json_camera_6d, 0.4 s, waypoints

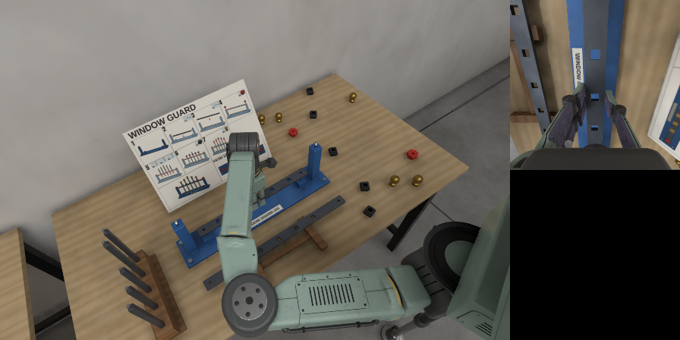R -2 88 929, 10 60 79, -53 -65 55, 30. Base. Camera 874, -9 -60 -80
{"arm": {"position": [-0.002, 0.088, 0.929], "rotation": [-0.844, 0.472, -0.253, -0.527, -0.646, 0.553], "gripper": 0.030}, "base": [0.000, 0.000, 0.000]}

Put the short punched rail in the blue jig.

{"arm": {"position": [-0.002, 0.090, 0.930], "rotation": [-0.845, 0.471, -0.254, -0.527, -0.649, 0.549], "gripper": 0.000}, "base": [0.000, 0.000, 0.000]}
